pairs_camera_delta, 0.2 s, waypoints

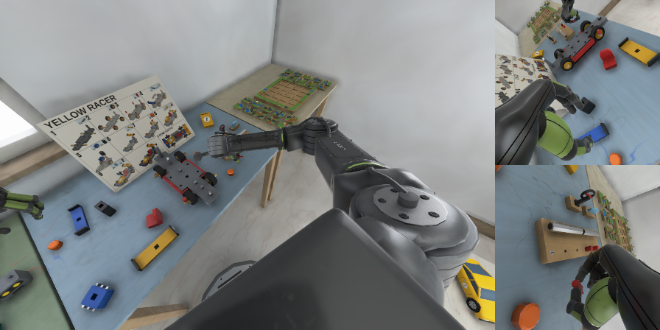R -34 -33 728, 39 53 75, -8 -80 60, 2, tips 18 34 106, 19 58 108, 6 44 68, -10 41 61, -21 40 55. L -555 138 406, -1 62 78, -73 53 -43, 45, tips 15 -17 124, 23 -77 126, 6 -77 125, -10 -40 66, -21 -39 60. Base. Camera 583, 0 -62 -78

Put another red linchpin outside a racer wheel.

R: position x=-18 y=+2 z=-30 rotation rx=-8.0 ry=-16.1 rz=+4.5 grip=-2 thumb thumb_x=+0 thumb_y=+2 thumb_z=-1 index index_x=+0 index_y=-2 index_z=-1 middle middle_x=+0 middle_y=+0 middle_z=+1 ring ring_x=+0 ring_y=+0 ring_z=+0 little little_x=+1 little_y=+0 little_z=+0 | L: position x=+1 y=+0 z=-1 rotation rx=+0.0 ry=-0.1 rz=+0.1 grip=-1 thumb thumb_x=+0 thumb_y=+0 thumb_z=+1 index index_x=+0 index_y=+1 index_z=+0 middle middle_x=+0 middle_y=+0 middle_z=+0 ring ring_x=+0 ring_y=+0 ring_z=+0 little little_x=+1 little_y=+0 little_z=+0 | base forward=+0 left=+0 turn_left=+0.0
